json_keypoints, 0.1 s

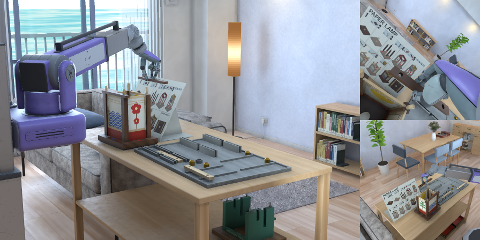R 682 439 1085, 0 0 -100, 100 8 0, 18, tips 15 29 122, 24 62 123, 6 63 123, -8 30 68, -17 31 60. Base. Camera -508 -1671 1399, 53 82 -21, 84 -54 -1
{"arm": {"points": [681.4, 438.8, 1205.1, 662.8, 436.9, 1085.0, 700.8, 440.1, 1085.1], "thumb": [14.7, 29.4, 122.4], "index": [24.0, 62.4, 122.8], "middle": [6.5, 62.8, 123.2], "ring": [-8.0, 30.0, 67.7], "little": [-17.0, 30.7, 59.8]}, "base": [0.0, 0.0, 0.000]}

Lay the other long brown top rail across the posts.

{"arm": {"points": [656.8, 482.4, 1209.8, 645.8, 480.9, 1089.8, 668.8, 483.2, 1089.9], "thumb": [15.7, 37.6, 120.1], "index": [23.5, 59.3, 121.8], "middle": [5.8, 58.6, 121.1], "ring": [-8.3, 30.3, 66.4], "little": [-16.2, 30.7, 60.8]}, "base": [0.1, -0.2, 0.000]}
